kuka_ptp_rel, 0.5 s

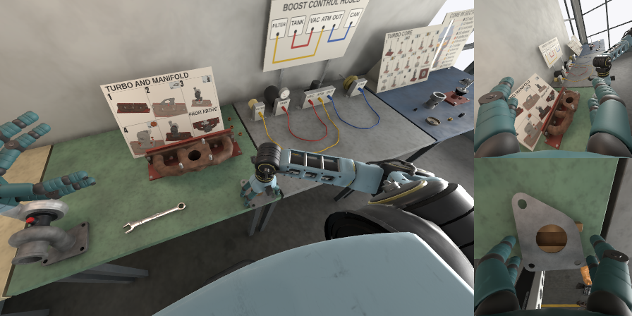R joints 13 55 -43 124 -133 90 -33, 334 -225 26, 0 0 -100, -9 -100 0, 110, tips 19 -63 131, 19 63 131, -19 63 131, -19 -63 131. L joints 0 36 21 131 108 -67 28, 420 171 391, 41 -91 -8, -85 -35 -40, 112, tips 19 66 131, 19 -66 131, -19 -66 131, -19 66 131. Torso joints 803. Base. Head -25 54. Camera 119 -31 633, 53 -25 -81, -42 -91 0

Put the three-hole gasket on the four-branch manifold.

R: PTP_REL {A1 0.05, A2 -0.02, A3 0.01, A4 -0.09, A5 0.04, A6 -0.02, A7 -0.07}
R: GRIP(89.5)
R: SET_thumb({thumb_x 0.0, thumb_y 13.1, thumb_z 1.0})
R: SET_index({index_x 0.0, index_y -11.5, index_z 0.4})
R: SET_middle({middle_x 0.0, middle_y -11.5, middle_z 0.4})
R: SET_ring({ring_x 0.0, ring_y 11.5, ring_z 0.3})
